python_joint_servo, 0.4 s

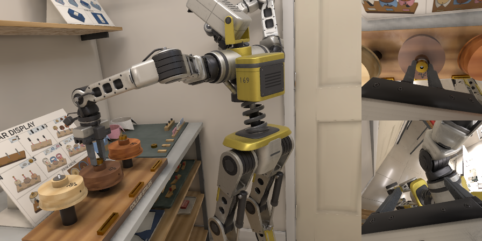R joints 163 20 -139 117 -4 108 144, 176 -161 393, -72 -24 -64, -69 19 70, 110. L joints 75 134 -92 99 98 -76 167, 78 632 137, 0 -1 -100, 40 -92 1, 28. Torso joints 453. Base. Camera -804 872 467, 81 -53 -26, -57 -82 -11
right.servo_j([2.839, 0.350, -2.430, 2.046, -0.066, 1.891, 2.516])
right.gripper.move(0.110)
left.servo_j([1.318, 2.333, -1.613, 1.719, 1.719, -1.326, 2.913])
left.gripper.move(0.028)
torso.move(0.453)
base.move(0.000, 0.000, 0.000)

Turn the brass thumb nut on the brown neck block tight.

left.servo_j([1.353, 2.340, -1.618, 1.727, 1.693, -1.344, 2.316])
left.gripper.move(0.000)
